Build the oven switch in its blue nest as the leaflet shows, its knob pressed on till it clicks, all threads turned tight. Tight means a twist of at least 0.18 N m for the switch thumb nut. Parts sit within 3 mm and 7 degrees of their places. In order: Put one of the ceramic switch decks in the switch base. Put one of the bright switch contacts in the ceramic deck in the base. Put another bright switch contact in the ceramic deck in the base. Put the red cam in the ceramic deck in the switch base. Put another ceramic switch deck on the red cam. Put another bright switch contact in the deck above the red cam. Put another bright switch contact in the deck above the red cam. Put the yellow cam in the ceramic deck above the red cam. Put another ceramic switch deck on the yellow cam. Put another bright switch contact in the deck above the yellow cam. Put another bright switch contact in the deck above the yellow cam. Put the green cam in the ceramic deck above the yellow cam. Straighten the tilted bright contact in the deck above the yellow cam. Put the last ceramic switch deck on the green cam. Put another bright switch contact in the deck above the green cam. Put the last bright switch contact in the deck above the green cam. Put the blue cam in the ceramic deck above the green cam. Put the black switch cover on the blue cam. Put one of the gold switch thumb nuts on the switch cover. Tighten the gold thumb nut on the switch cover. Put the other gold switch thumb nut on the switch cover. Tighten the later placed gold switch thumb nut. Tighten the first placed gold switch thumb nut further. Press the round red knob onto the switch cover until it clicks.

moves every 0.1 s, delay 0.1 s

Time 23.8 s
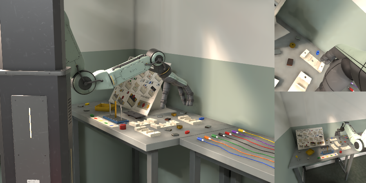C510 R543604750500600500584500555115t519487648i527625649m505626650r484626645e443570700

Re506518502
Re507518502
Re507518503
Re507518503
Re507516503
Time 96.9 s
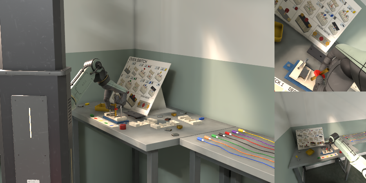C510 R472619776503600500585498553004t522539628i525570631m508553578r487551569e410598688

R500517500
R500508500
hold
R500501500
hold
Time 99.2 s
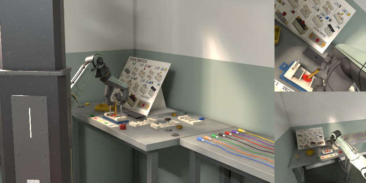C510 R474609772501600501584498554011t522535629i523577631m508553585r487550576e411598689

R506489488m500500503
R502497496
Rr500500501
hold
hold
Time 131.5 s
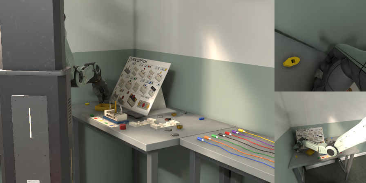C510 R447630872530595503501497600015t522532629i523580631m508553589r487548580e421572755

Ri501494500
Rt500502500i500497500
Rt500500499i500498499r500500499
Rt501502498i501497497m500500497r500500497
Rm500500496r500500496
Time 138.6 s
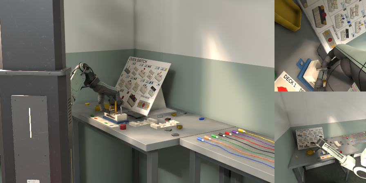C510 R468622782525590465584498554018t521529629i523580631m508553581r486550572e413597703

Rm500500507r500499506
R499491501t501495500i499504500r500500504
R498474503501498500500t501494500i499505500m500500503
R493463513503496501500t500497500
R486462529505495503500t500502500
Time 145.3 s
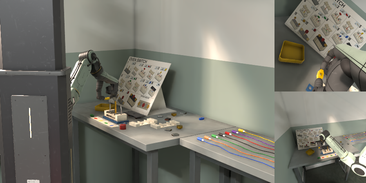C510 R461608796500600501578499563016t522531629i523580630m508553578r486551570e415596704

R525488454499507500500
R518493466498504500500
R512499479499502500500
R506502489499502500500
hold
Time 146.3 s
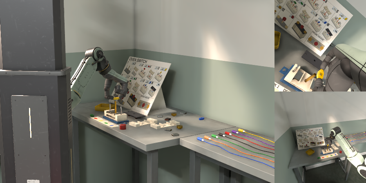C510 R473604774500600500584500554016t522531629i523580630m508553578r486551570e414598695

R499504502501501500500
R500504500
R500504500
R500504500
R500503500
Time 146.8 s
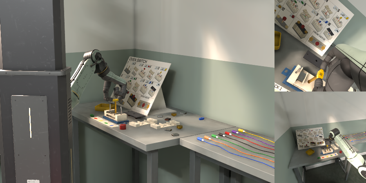C510 R472607776501600501585499552016t522531629i523580630m508553578r486551570e413598693

R500502500
hold
hold
hold
R500509500
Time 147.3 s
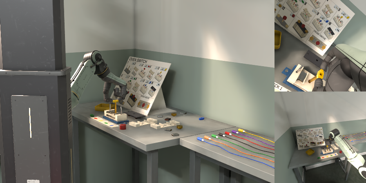C510 R472608776501600501585499552016t522531629i523580630m508553578r486551570e413598693

R500518500
R500522500
R500522500
R499522500
R500521500
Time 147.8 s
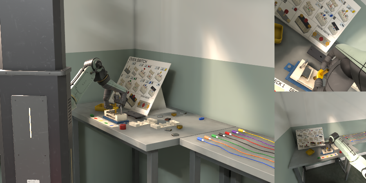C510 R472618776501600501585499552016t522531629i524580630m508553578r486551570e410598689

R500515500
R500508500
hold
hold
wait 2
Ri500497499m500501500
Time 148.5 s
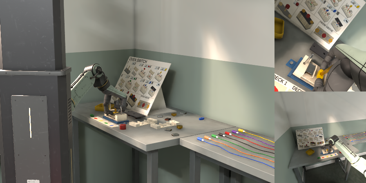C510 R472623776501600501585499552016t522531629i524580630m508553578r486551570e409598686

Rt500501500i500499500m500501500
Rt500499500i500501500m500499500
Rm500499500
Rt500499500i500501500
Rt500498500
Rt500496500i500503500
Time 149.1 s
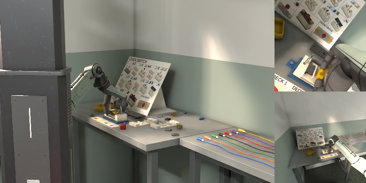C510 R472623776501600501585499552018t522530629i523581631m508552578r486551570e409598686

Rt500496500i500504500
Rt500498500m500500504r500499503
Ri499502500m500500507r500499506
R500498499m500500507r500498507
R501489497m500500506r500499506
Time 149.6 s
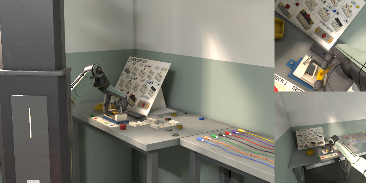C510 R472623776501600501585499552024t522526629i523585631m508552582r486550573e409598686

R504477493m500500504
R508469488499498500500m500500503r500500502
R510466483499498501500
R509469484499498501500
R508476488
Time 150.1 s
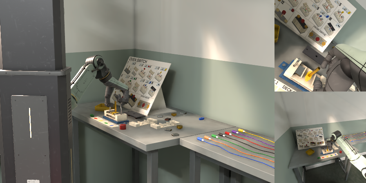C510 R475611771501600501584499554024t522526629i522586631m508552589r486549579e411598689

R504487493
hold
hold
hold
R501500501
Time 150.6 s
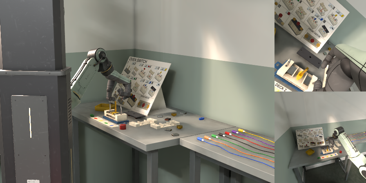C510 R477604768500600500584500555024t522526629i522586631m508552589r486549579e412598691

R501500503 B498500500
R500500505 B495500500
R500500507 B492500500
R500499508 B491500500
R501499510 B489500500
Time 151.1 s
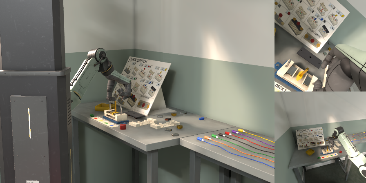C510 R477604768500600500584500555024t522526629i522586631m508552589r486549579e413598691

R501500513 B487500500
R501500514 B486500500
R501500514 B486500500
R501500515 B485500500
R501500515 B485500500
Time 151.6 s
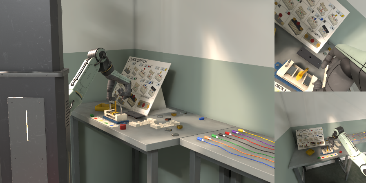C510 R477604768500600500584500554024t522526629i522586631m508552589r486549579e416597689

R501500514 B485500500
R501499514 B486500500
R501500512 B487500500
R500500511 B489500500
R500500510 B491500500
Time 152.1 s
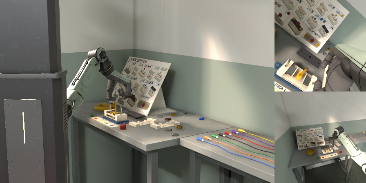C510 R477604767500600500584500554024t522526629i522586631m508552589r486549579e418596687

R500500507 B493500501
R500500505 B495500500
hold
hold
hold
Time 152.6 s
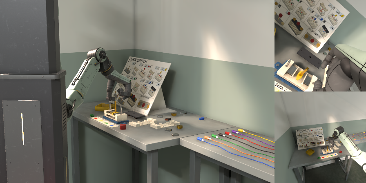C510 R477604768500600500584500554024t522526629i522586631m508552589r486549579e419596686

hold
Rt501498504i500505507m499500506
Rt500487516i501518517m498508530
Rt500472519i505531517m498537552
Rt500466512i506530509m499567549
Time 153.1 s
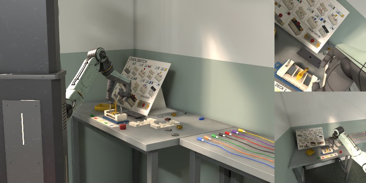C510 R477604768500600500584500554041t523518641i522600645m507555611r486549579e419596686

Rt499477503i507515502m499562526
Rt497490499i504506499m503533505
Rt497496499m502513500
Rm502505500
hold
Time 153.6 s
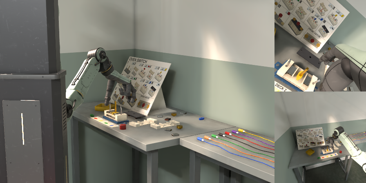C510 R477604768500600500584500554115t520488648i530621651m508624650r486549579e419596686

R507501500500494500500t500508501i501499499m500494500
R518503500500483500500t500511501i501496499m500490500
R526504499500476500500t500511501i501494499m500488500
R527504498500473500500t500510500i500494498m500489500
R525503499500472500500t500510500i500493499m500490500
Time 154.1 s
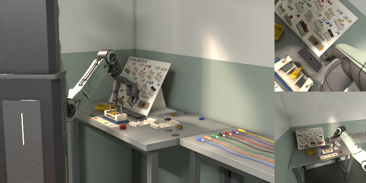C510 R485605768500600500566500575096t520499649i531614650m508614650r486549579e422595686

R523503499500472500500t500511500i500492500m500490500
R522503499500473500500t500505500i500490500m500490500
R522503499501473500500t500504500i500494500m500495500
R522503499501473500500t500503500i500495500m500496500
R521503499500473500500t500503500i500497500
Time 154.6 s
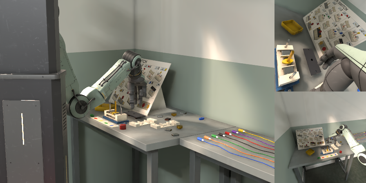C510 R497607767500600500519500598072t520510649i531602650m508600650r486549579e436592690

R521503499500472500500t500501500i500498500
R522504499500472500500t500505500i500497500m500497499r500500498
R523505499500473500500t500499500i500499500m501500500r500500501
R523507499500473500500t500501500
R521511500500473500500
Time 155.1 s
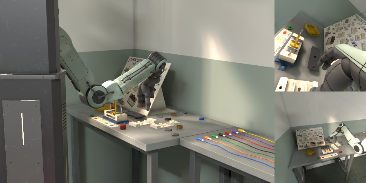C510 R509610767500600500467500594065t520513649i531598650m508598650r486548579e454583696

R518517500500474499500m500501500
R512517499500480499500
R505509499500490499500
hold
hold
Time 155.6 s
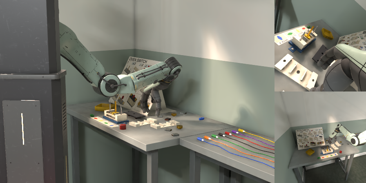C510 R516616767500600500436500577066t520514649i531598650m509599650r486549580e467572702

hold
R500510500
R500519500
R499518500
R499512500
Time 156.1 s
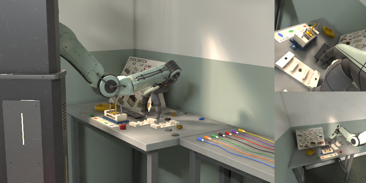C510 R516621767500600500437500577066t520514649i531598650m509599650r486549580e466573702

R500509500500500500500
R500509500
R500506500
R500503500
hold
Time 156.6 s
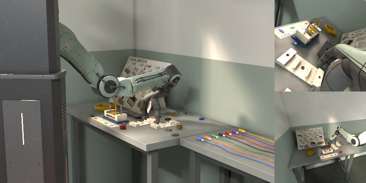C510 R516626767500600500437500577066t520514649i531598650m509599650r486549580e466573702

R500501500t500501500i500498500m500498500
Rt500505500i500495500m500495500
hold
Ri500495500m500495500
Rt500504500i500495500m500495500
Rt500504500i500495500m500495500
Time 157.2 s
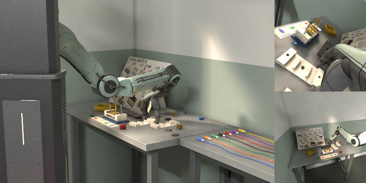C510 R516626767500600500437500577058t520517649i531594650m509594650r486549580e466573702

Rt500504500i500495500m500495500
Rt500505500i500495500m500495500
Rt500500499i500495500m499500500
Ri500495500m500501500
Rt500510499m500495499r500500499
Rt502528495i499489497m500487496r500500497
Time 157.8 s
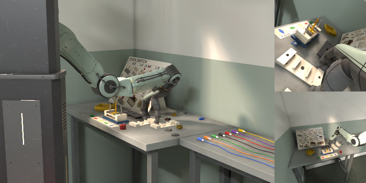C510 R516626767500600500437500577052t520517648i531588650m508589650r486549580e466573702

Rt504543489i498481495m499480493r500500496
Rt504545486i498478494m499478492r500500496
Rt504546486i497477494m499477492r500500497
Rr500500497
Ri497481495m500475491r500501497
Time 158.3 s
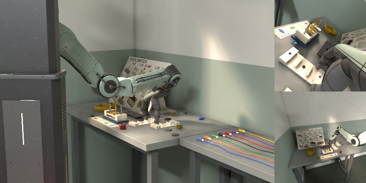C510 R516626767500600500437500577044t520522648i531584649m508588650r486549575e466573702

Rt504544485r500501497
Rr500501497
hold
R499496500m499475491r500501497
R499490501499501500500
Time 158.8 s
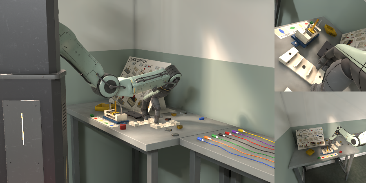C510 R516626767500600500437500577044t520523648i531584650m508589650r486550570e466573702

R500482501500504500500t504540487i497482495m499475491r500501498
R500476500500507500500t503533491i498485496m500479493r500501498
R497471499500515501500t502532491
R495467500500524501500t502537489i498483495m500477492
R491469500500527501500t503541487i497481495m500475491
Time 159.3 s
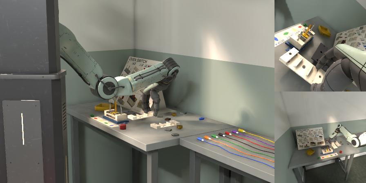C510 R516615767500600500447500585044t520523648i531584650m507589650r486552567e464575700

R488472500501527501500t503543486i497480494m500474491
R484476500501527501500r500500501
R481480500500528501500
R478485500500527501500
R475489500501527501500
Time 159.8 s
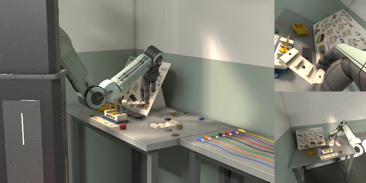C510 R508601767499600501497499600044t520523648i532584650m508589650r486552567e451584695

R473493499501527501500
R472497500500527501500
R471499500500527500500
R470500500500527500500
R468500500501527501500
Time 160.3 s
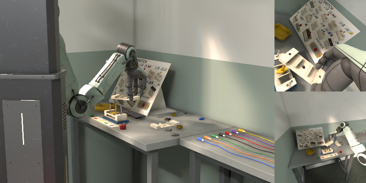C510 R494597766500600503547498588044t520523648i532584650m508589650r486552568e433592690

R468500500501526501500
R473503500501520500500
R480505500500514500500
R490503500500507500500
R497501500
